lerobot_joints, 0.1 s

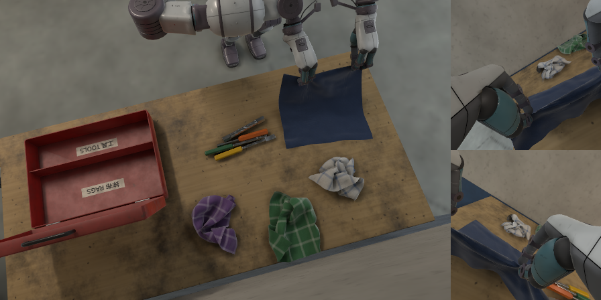R joints 129 40 -87 118 -135 83 -97, 780 -46 955, 23 4 -97, 97 -4 23, 0, tips 23 50 152, 31 69 155, 6 62 151. L joints 109 50 -62 120 44 -80 60, 784 145 956, 24 -6 -97, -97 5 -24, 0, tips 22 -54 150, 30 -71 154, 5 -64 152. Torso joints 282. Base. Camera 1274 -449 2020, -29 5 -96, 30 95 -4
{"right_j1.pos": 129.4, "right_j2.pos": 40.2, "right_j3.pos": -87.0, "right_j4.pos": 117.8, "right_j5.pos": -134.8, "right_j6.pos": 82.6, "right_j7.pos": -97.3, "right_grip.pos": 0, "right_thumb_x.pos": 23.3, "right_thumb_y.pos": 50.3, "right_thumb_z.pos": 151.7, "right_index_x.pos": 30.8, "right_index_y.pos": 68.7, "right_index_z.pos": 154.6, "right_middle_x.pos": 6.0, "right_middle_y.pos": 61.6, "right_middle_z.pos": 151.1, "left_j1.pos": 108.6, "left_j2.pos": 49.9, "left_j3.pos": -61.7, "left_j4.pos": 119.5, "left_j5.pos": 44.2, "left_j6.pos": -80.4, "left_j7.pos": 60.4, "left_grip.pos": 0, "left_thumb_x.pos": 21.9, "left_thumb_y.pos": -54.1, "left_thumb_z.pos": 150.3, "left_index_x.pos": 30.0, "left_index_y.pos": -70.5, "left_index_z.pos": 154.5, "left_middle_x.pos": 5.3, "left_middle_y.pos": -64.4, "left_middle_z.pos": 152.1, "t1.pos": 282.1, "forward.pos": 0.0, "left.pos": 0.0, "turn_left.pos": 0.0}

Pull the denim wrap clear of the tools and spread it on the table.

{"right_j1.pos": 128.6, "right_j2.pos": 40.7, "right_j3.pos": -87.4, "right_j4.pos": 121.5, "right_j5.pos": -134.8, "right_j6.pos": 84.6, "right_j7.pos": -94.7, "right_grip.pos": 0, "right_thumb_x.pos": 25.2, "right_thumb_y.pos": 76.6, "right_thumb_z.pos": 140.1, "right_index_x.pos": 29.0, "right_index_y.pos": 47.8, "right_index_z.pos": 145.4, "right_middle_x.pos": 6.6, "right_middle_y.pos": 59.0, "right_middle_z.pos": 149.3, "left_j1.pos": 107.8, "left_j2.pos": 52.2, "left_j3.pos": -62.6, "left_j4.pos": 123.3, "left_j5.pos": 44.9, "left_j6.pos": -81.0, "left_j7.pos": 62.5, "left_grip.pos": 0, "left_thumb_x.pos": 25.2, "left_thumb_y.pos": -76.0, "left_thumb_z.pos": 140.3, "left_index_x.pos": 29.5, "left_index_y.pos": -51.1, "left_index_z.pos": 146.1, "left_middle_x.pos": 6.0, "left_middle_y.pos": -59.2, "left_middle_z.pos": 149.5, "t1.pos": 281.3, "forward.pos": 0.0, "left.pos": -0.2, "turn_left.pos": 0.0}
